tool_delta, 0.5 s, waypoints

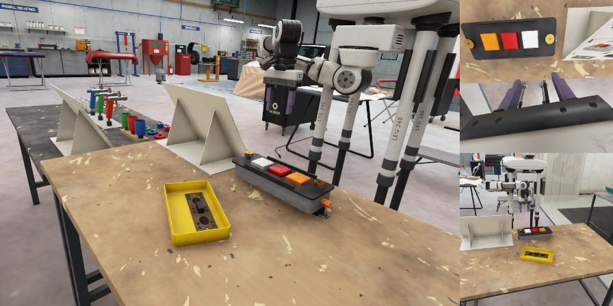R 167 167 862, 0 100 0, -79 0 62, 60. Base. Camera 407, 2 36 93, 100 -6 0

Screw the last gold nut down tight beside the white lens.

done
